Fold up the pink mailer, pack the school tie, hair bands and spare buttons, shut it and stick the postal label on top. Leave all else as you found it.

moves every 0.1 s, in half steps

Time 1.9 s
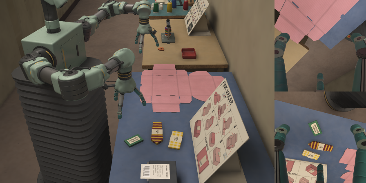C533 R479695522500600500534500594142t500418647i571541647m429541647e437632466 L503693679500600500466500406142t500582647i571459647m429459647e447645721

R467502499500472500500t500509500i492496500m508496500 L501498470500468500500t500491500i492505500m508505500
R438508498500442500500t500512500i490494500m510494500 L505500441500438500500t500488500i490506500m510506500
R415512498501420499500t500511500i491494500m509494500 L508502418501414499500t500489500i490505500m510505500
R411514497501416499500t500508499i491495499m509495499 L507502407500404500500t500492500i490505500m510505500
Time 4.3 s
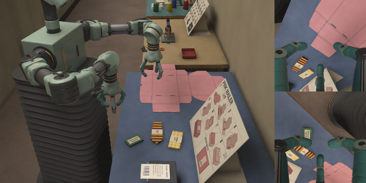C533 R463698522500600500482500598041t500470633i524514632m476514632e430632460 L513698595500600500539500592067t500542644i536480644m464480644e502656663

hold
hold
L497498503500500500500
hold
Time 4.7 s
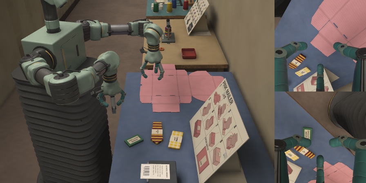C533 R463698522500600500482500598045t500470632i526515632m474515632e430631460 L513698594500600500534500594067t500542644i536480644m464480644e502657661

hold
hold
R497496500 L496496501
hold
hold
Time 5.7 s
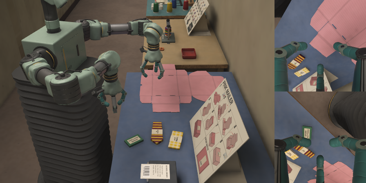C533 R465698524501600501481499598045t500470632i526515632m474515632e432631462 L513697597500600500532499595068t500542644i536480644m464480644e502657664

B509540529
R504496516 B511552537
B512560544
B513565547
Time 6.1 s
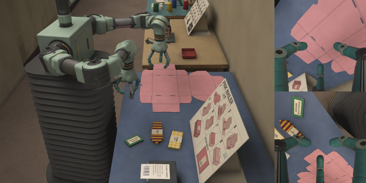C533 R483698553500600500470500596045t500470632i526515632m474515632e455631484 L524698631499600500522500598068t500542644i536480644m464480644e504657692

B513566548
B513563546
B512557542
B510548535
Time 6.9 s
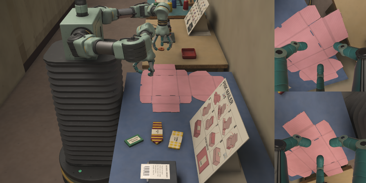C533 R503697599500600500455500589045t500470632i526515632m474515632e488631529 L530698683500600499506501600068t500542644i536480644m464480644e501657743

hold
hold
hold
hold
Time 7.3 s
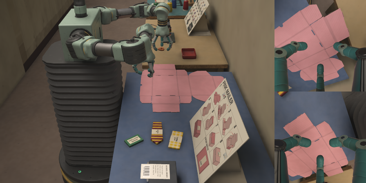C533 R503698598500600500455500589045t500470632i526515632m474515632e489631529 L530697681500600500506500600068t500542644i536480644m464480644e501657743

hold
hold
hold
hold
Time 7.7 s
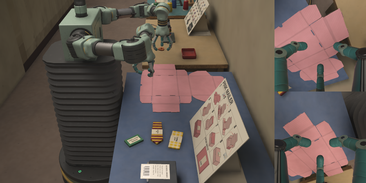C533 R503698598500600500455500589045t500470632i526515632m474515632e489631529 L530697682500600500506500600068t500542644i536480644m464480644e501657743

hold
hold
R495514537500500497500 L510528479
R491532572499500493500 L522560454
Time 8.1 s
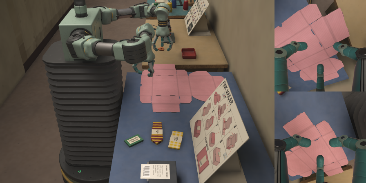C533 R503699600501600500455500590045t500470632i526515632m474515632e489631530 L531699680500600500506500600068t500542644i536480644m464480644e501657742

R486548603498500490500 L532586433e528546440
R489552612500500489500 L536592429e526548436
R487550613500500489500 L536592429499500499500
R486550612500500489500 L533592429
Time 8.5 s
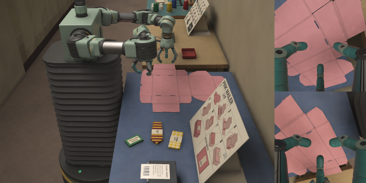C533 R502708619507600499455504589045t500470632i526515632m474515632e501637548 L538715668499600500506500600068t500542644i536480644m464480644e506665732

R484550610500500489500 L532592430
R484550610500500489500 L530594435e513548429
R486550609500498489500 L525602446e506548439
R486550609500498489500 L517604463
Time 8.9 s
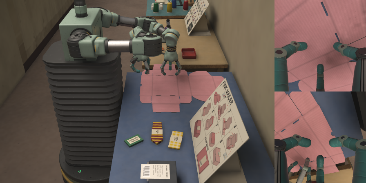C533 R500716637513599499455507589045t500470632i526515632m474515632e508643569 L543732658499600500506501600068t500542644i536480644m464480644e508674720

R486556606500500489500 L507584479
R488564601500500489500 L500554492
R491580581 L499530499
R494590558 L497522500
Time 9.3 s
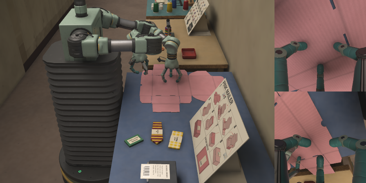C533 R498728653518598498456510589045t500470632i526515632m474515632e510651589 L543741656500600499506501600067t500542644i536479644m464480644e507680717

R496570530503500497500 L497524500i500499500m500499500
R499538513 L499530499
L497532500e496512496
Lt500500501m499499501
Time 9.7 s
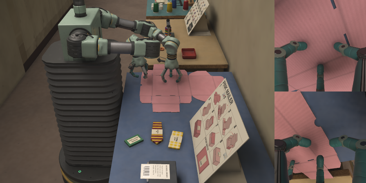C533 R498735656519598499456510589045t500470632i526515632m474515632e509659593 L544741656501600500505500600068t500543643i537480643m464480643e507680716

hold
L499530501499500501500i499498502
Lt500499502m499498502
hold
Li499497502
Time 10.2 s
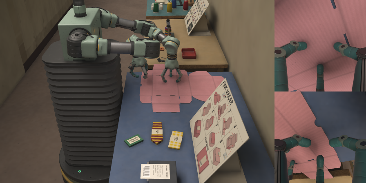C533 R498735656519598499456510589045t500470632i526515632m474515632e509659593 L544741656500600500505500600068t500542644i537480643m464479644e508679716

L497532500i498497502m498498502
R504500499
hold
hold
Li498496503m497498502
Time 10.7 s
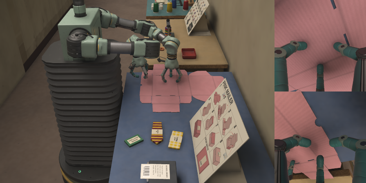C533 R498735656519598499456510589045t500470632i526515632m474515632e509659593 L544741656500600500505500600068t500542644i537480644m465479644e508679716

hold
R501498499
Li498495502m497497502
R500512497 L496534501
R496538499 L493534504i497495502m496497502
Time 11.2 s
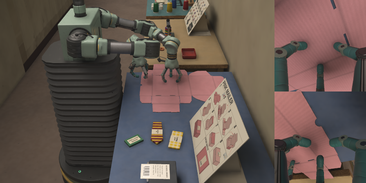C533 R498735656519598499456510589045t500470632i526515632m474515632e509659593 L544741656500600499505501600067t500542644i537480644m464480644e508679716

R496554499e494534509 L492534506
R497550500
R501532499 Lm496497501
R507514499
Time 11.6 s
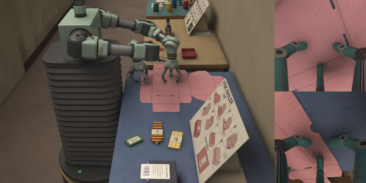C533 R498743656519598499456510589045t500470632i526515632m474515632e508664594 L543741656500600499506501600067t500541644i536479644m464479645e508679717

R517504497 Li498496501
R525500497
R533500498 L490534502
R535500498 L484534502
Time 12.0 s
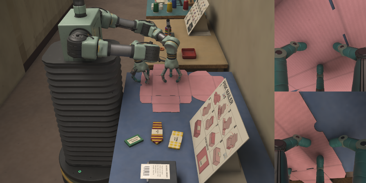C533 R501744656519598499456509589045t500470632i526515632m474515632e508664593 L543741656500600499506501600068t500541644i536478644m464479644e507679717

R531498497i500500501 L482534502t500501501
Lt500502501
Ri493497500
Ri490496500 Li501497502
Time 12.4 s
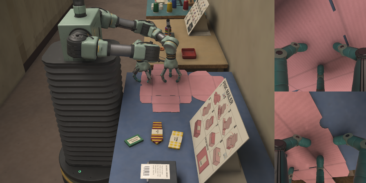C533 R503743656518598499456509589051t500470632i534519633m474515632e508664592 L543741656501600499506501600067t500541644i534478644m461479644e507680717

R511500497500500494500i488495499 Li502497503m500498501
R510496498498500487500i486494499 Lt500503502i503497503
R510490498500500483500i485493498 Lm501498501
R510488498498502482500i483492497 Li504497503
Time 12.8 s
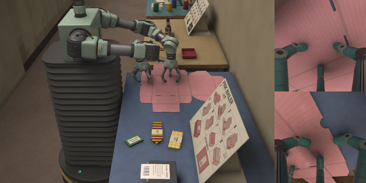C533 R503742656521598499455511589051t500470632i534520635m474515632e508663593 L543741656501600499506501600067t500541644i533479644m461479645e507680717

R511484500500502483500i482491496 Li505497503m502497501
R513480498498502484500i480489494
R517472500498500487500i479488492 Lt500503501i506497502m503497500
R523464500500500492500i478488490 Li507497502
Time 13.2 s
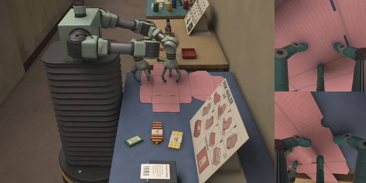C533 R503740656528596498457515589051t500470632i534520637m474515632e509660595 L543741656501600499506501600067t500541644i534479644m461479645e507679717

R530460498501500499500i476487489 Lm504497500
R537460497503502506500i475486487 Li508497502
R545462497503502511500i474486486 L489534503i508497503
R554466497502502516500i473485484 L492534503i509497503m503499501
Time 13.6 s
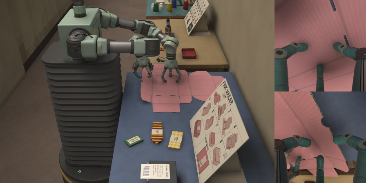C533 R505733656524597499456512589050t500470632i534519635m474515632e509656592 L543741656501600499506501600067t500541644i534479644m463478644e507680717

R548462497500502514500i473485484 Lm503499500
R530452498500502508500i475487487 L494534503i510497503
R504454499i489495497 Li510496503m503500500
R489462500i510506508 L496534504i510496503
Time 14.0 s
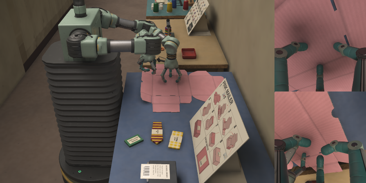C533 R511726655517599499456509589031t500469632i508506621m474515632e510651589 L543741656500600499505501600067t500542644i535480644m464478644e508679717

Ri517509511 L496534504i510495503
R497492500500500500500i515508508 Lm502500501
R500498500i509504504 Li511495503m502501501
hold
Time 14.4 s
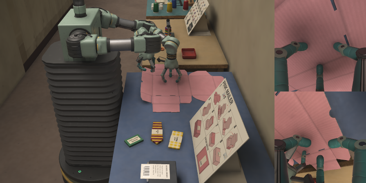C533 R509724655518598499456509589043t500470632i524514632m474515632e510650589 L543741656500600499504501600067t500542644i535480644m464478644e507679717

hold
Li511494503
hold
Li511494503m500501502
Lt500501502
R500500500 Li512493503m500502502
Lm499502501
Lt500501501
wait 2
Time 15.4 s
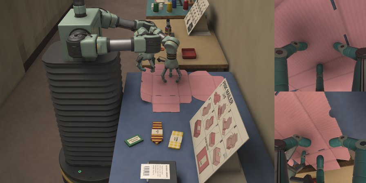C533 R509724656517598499456509589044t500469632i526515632m474515632e510650589 L543741656501600499505501600067t500542644i536480644m465478645e507679717

R488492477t500496505i508505509m492505509 Lm498503501
R475486456500500497500t500490511i510506512m490506512 Li512492502
R465478435500500494500t500490510
R462480433500500492500t500494506
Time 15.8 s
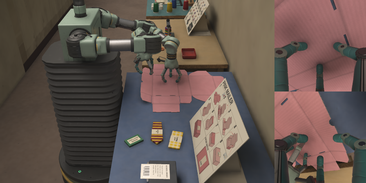C533 R505722649519598499456510589066t500460643i536520644m464521644e510648584 L543741656501600499505501600067t500542644i536480644m465478644e507679717

R464496437500500492500t500495503i501501501e498486456 Li513492502m497503500
R464516442498500490500t500498501e498498470 Lm497504500
R465532447498500490500t500500499e500510475
R467540448498500490500t500501499 Lt500501501m497503501
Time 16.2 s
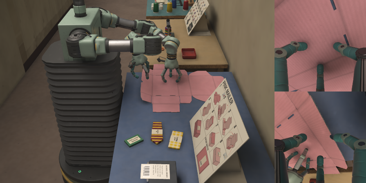C533 R499724639525597499457513589068t500458644i536521644m464521644e510647578 L543741656500600499505501600067t500542644i536479644m464479644e507679717

R480558446498500484500 Li513491502
R494572446498500482500
R522562460498500482500 Lm497502501
R546536475500500486500 Li514491502
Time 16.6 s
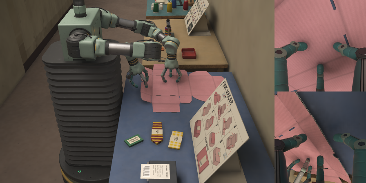C533 R499735631535594498458517589068t500458644i536521644m464521644e509653575 L543741656500600499505501600067t500542644i536479644m464479644e507679717

R562504491500500497500
R564488495500500511500e494484460
R555482498500500523500e494480458
R547480498502500527500
